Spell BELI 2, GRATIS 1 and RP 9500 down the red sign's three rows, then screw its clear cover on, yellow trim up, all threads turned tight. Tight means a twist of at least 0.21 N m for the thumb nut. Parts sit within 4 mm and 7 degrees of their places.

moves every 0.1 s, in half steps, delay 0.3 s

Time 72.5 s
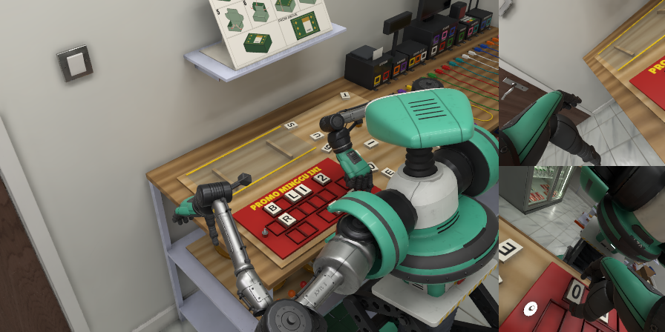C538 R573751537500600500565500424033t515514624i515579625m506543572r490540563l478539556e631702585 L459729475500600500564500423096t515512623i521394624m504394625r487393622l472396602e507704383

R587496574e607504488
R584506571e597508481
R571514562
R554522545
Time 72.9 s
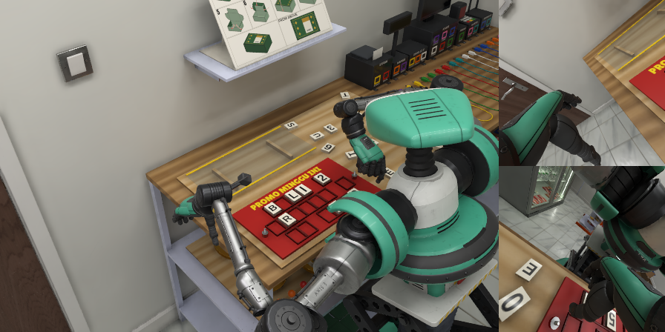C538 R587747549499600500565500424034t515513624i515581625m506543574r490540566l478539558e651702583 L459729476500600500564500423096t515512623i521394624m504394625r487393622l472396602e507704383

R539528532
R523524520
R510518511
R504510503
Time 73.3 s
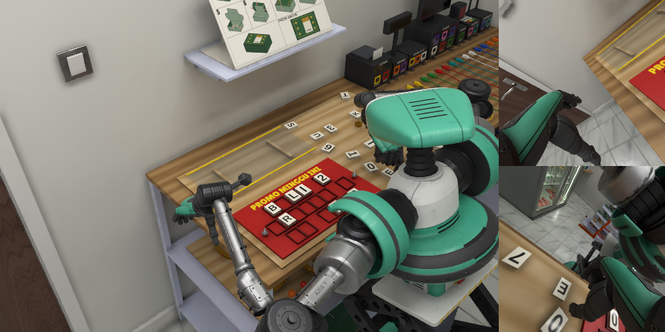C538 R601750561499600500565500424034t515513624i515581625m506543574r490540566l478539559e665704579 L459729475500600500564500423096t515512623i521394624m504394625r487393622l472396602e507704383

R500504500
hold
R500500500500502500500
hold
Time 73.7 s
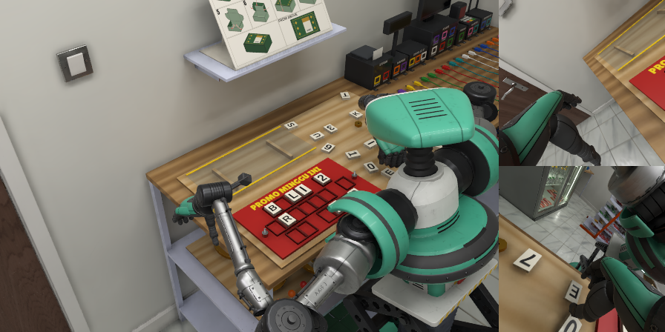C538 R603753563500600500565500424034t515513624i515581625m506543574r490540566l478539559e666705579 L459729476500600500564500423096t515512623i521394624m504394625r487393622l472396602e507704383

hold
R499508498
R497516499
R497522499500498500500
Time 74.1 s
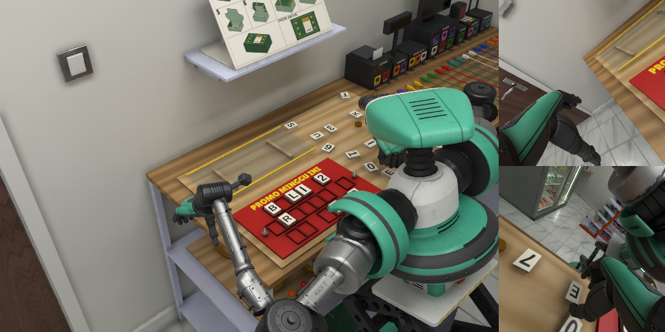C538 R603754563500600500564500424034t515513624i515581625m506543574r490540566l478539559e666705579 L459729476500600500564500423096t515512623i521394624m504394625r487393622l472396602e507704383

R500522500t500503500i500497500
R502518499t500505500i500495500
R500510500i500495500
R500504500t500504500i500495500
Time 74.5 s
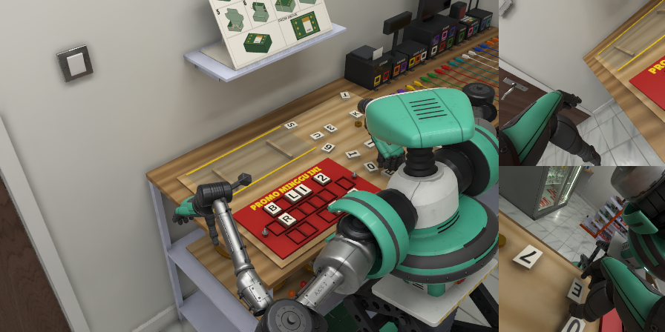C538 R603758562500600500565500424034t515513624i515581625m506543574r490540566l478539559e666706579 L459729476500600500564500423096t515512623i521394624m504394625r487393622l472396602e507704383

Rt500504500i500495500
Rt500504500
Rt500502500i501498500
R500498500t500507499i501493499m500500499r500500498l501500499
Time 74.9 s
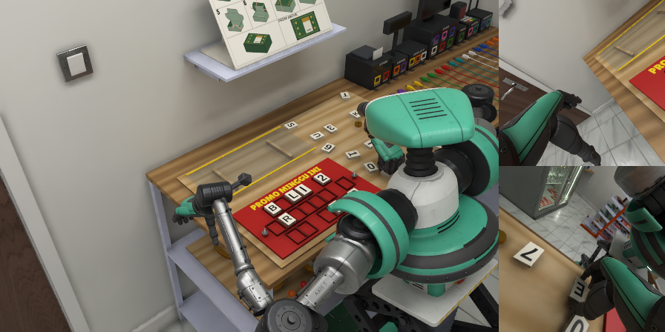C538 R603759562500600500565500424026t515518625i515575625m506543574r490540566l478539559e666707579 L459729476500600500564500423096t515512623i521394624m504394625r487393622l472396602e507704383

R500492500t501513498i502488498m500500497r500500497l501501497
R499482498t501514497i501486497
R494466496t501515497i501485497m500500497r500500497
R481454493m500500497r500500497l500500498
R455452484i502485497m500500497l500500498e455480517
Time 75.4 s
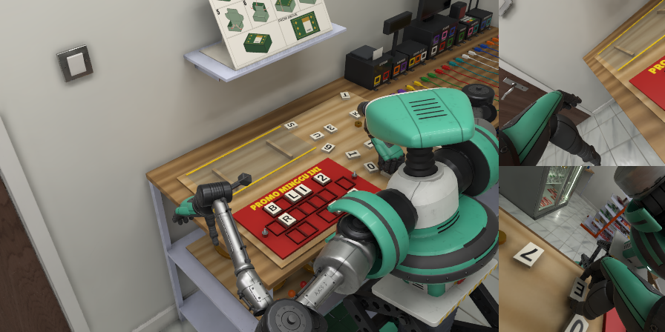C538 R603758562500600500565500424024t515519625i515574625m506543572r490540564l479540557e666706579 L459729476500600500564500423096t515512623i521394624m504394625r487393622l472396602e507704383

R430458473m500500497r500500497l500500498e427480523
R406474464m500500497r500500497l500501498e403480523
R392490458
R387498456501502502500m500500497r500501498l500501498
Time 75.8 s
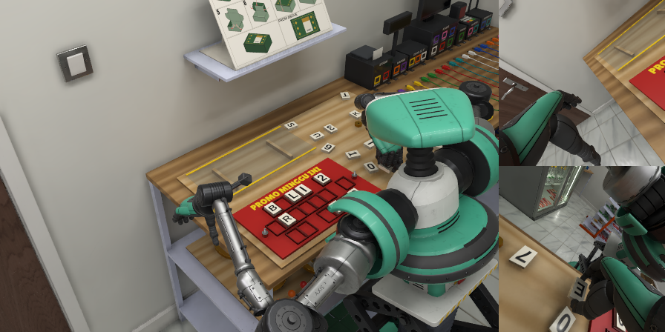C538 R596749560500600500565500424024t515520624i515573625m506543568r491540561l479540555e656703582 L459729475500600500564500423096t515512623i521394624m504394625r487393622l472396602e507704383

R384500455
R384500455e380494488
R385500457m500501499r499501499l500501499e386492478
R385500457e385494467
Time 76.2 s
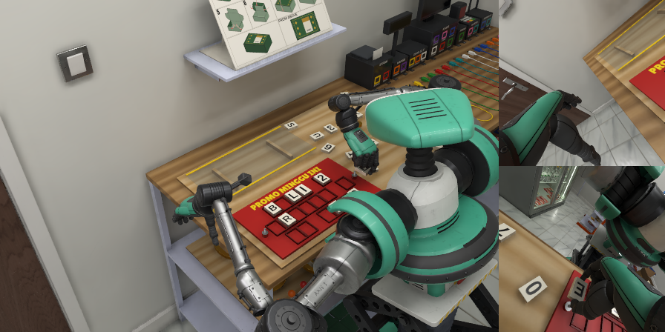C538 R573747551500600500565500424024t515520624i515573625m506543565r491541558l478541552e631701585 L459729476500600500564500423096t515512623i521394624m504394625r487393622l472396602e507704383

R385500457e385500457
R385500457m500501499r500501499e389500446
R385502457501502502500e394500435
R395504461e408502430
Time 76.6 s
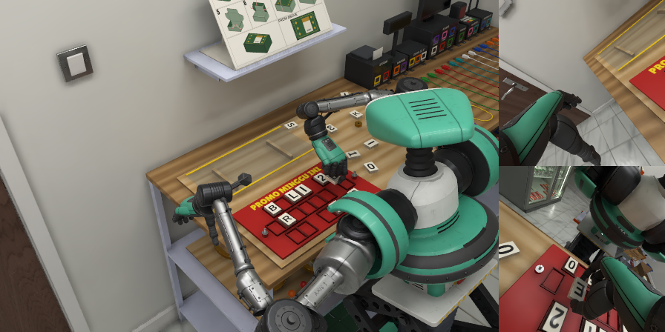C538 R548747542501600500564500424024t515520624i515573625m506544563r490542557l478542551e606700578 L459729476500600500564500423096t515512623i521394624m504394625r487393622l472396602e507704383

R411508466e421504431
R431514475e441506439
R448520482
R469520490
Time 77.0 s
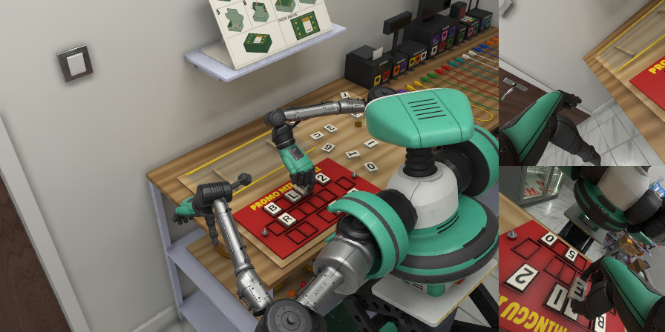C538 R525747533501600500564500423024t515520624i515573625m506545563r490542556l478542551e585701563 L459729475500600500564500423096t515512623i521394624m504394625r487393622l472396602e507704383

R485516496
R494508501
R498504501
hold
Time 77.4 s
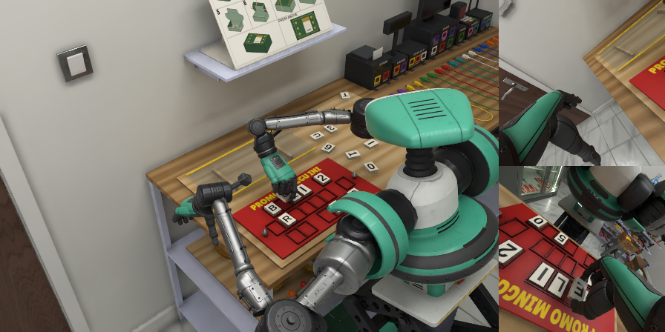C538 R516751529501600500564500423024t515520624i515573625m506545563r490542556l478542551e578703555 L459729475500600500564500423096t515512623i521394624m504394625r487393622l472396602e507704383

hold
hold
R503506501
R504512500
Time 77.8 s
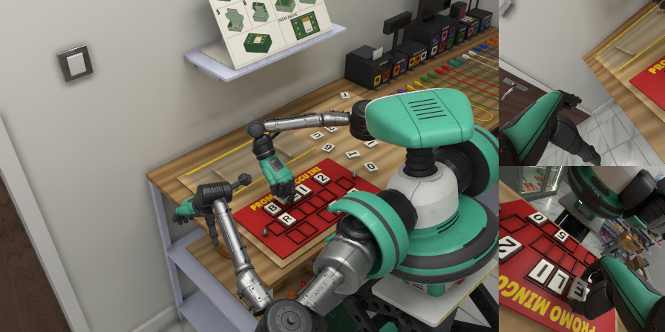C538 R515752529500600500564500423024t515520624i515573625m506545563r490542556l478542551e578703555 L459729475500600500564500423096t515512623i521394624m504394625r487393622l472396602e507704383

R502518499
R500518500t501511498i501489498
R500514500t500504500i500496500
R500508500t500499500i500501500
Rt500499500i500501500
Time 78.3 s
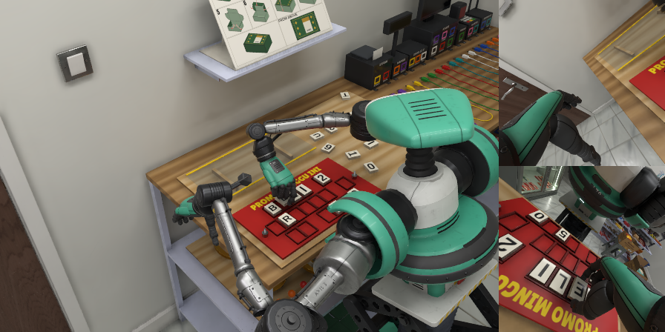C538 R515755529500600500564500423024t515520624i515573625m506545563r490542556l478542551e578705556 L459729476500600500564500423096t515512623i521394624m504394625r487393622l472396602e507704383

Rt500501500i500499500
R500498500t500501500i500501500
R502496499t500497500i500504500
R502496499t500496500i500505500
